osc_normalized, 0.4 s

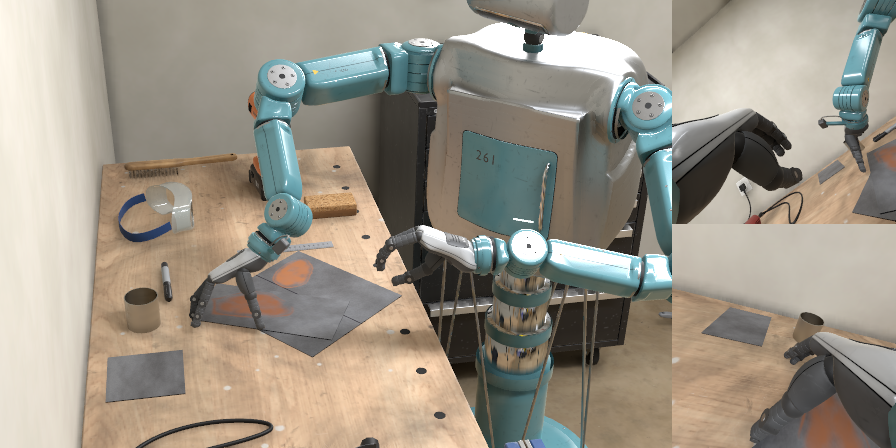R 624 -294 902, 37 23 -90, 49 -87 -2, 96, tips 15 -12 123, 21 106 124, 4 106 126. L 517 -17 1053, 48 -65 -59, -42 42 -80, 30, tips 15 -24 125, 21 -69 125, 4 -69 126. Camera 1736 732 1908, -72 -51 -47, -57 82 0

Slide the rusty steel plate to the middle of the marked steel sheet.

[-0.029, 0.004, -0.008, 0.000, 0.000, 0.000, -1.00, 0.000, 0.000, 0.000, 0.000, 0.000, 0.000, 0.000, 0.000, 0.000, 0.000, 0.000, 0.000, 0.000, 0.000, 0.000, 0.36, 0.000, 0.000, 0.000, 0.000, 0.000, 0.000, 0.000, 0.000, 0.000]
